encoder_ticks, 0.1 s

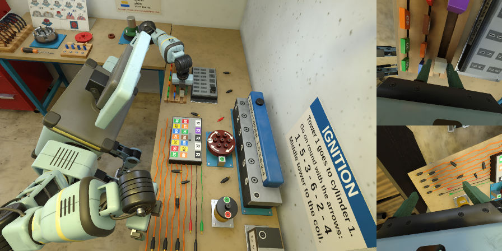R joints 20 132 40 91 132 -104 27, 440 -373 268, 0 0 -100, 0 100 0, 110. L joints 4 111 41 124 109 -86 -36, 411 355 43, 0 0 -100, 99 14 0, 38. Torso joints 271. Base. Camera 543 -495 912, -5 58 -81, 98 17 6
2281,3552,2500,3082,3554,860,2356,110,2089,3307,2518,3460,3287,1065,1641,38,271,0,0,2048

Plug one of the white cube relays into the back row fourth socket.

2281,3551,2500,3082,3554,860,2356,110,2088,3308,2517,3461,3282,1065,1643,2,271,0,0,2048
